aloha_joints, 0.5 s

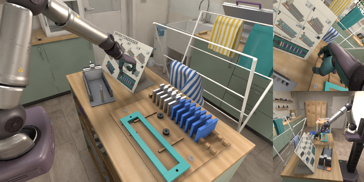R joints -38 34 -7 92 -35 26 59, 575 277 160, -1 -1 -100, 100 3 -1, 29, tips 15 16 124, 15 77 125, 6 43 74, -10 40 66, -22 39 59. Torso joints 792. Base. Camera 257 -480 639, 35 72 -59, 90 -44 0
[-0.665, 0.600, -0.128, 1.613, -0.605, 0.446, 1.031, 0.30, 0.015, 0.016, 0.124, 0.015, 0.077, 0.125, 0.006, 0.043, 0.074, -0.010, 0.040, 0.066, -0.022, 0.039, 0.059, 0.792, 0.000, 0.000, 0.000]

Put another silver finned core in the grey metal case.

[-0.224, 0.764, 0.113, 1.347, -0.478, 0.442, 0.568, 0.30, 0.015, 0.015, 0.124, 0.015, 0.078, 0.125, 0.006, 0.044, 0.073, -0.010, 0.041, 0.066, -0.021, 0.039, 0.059, 0.792, 0.000, 0.000, 0.000]
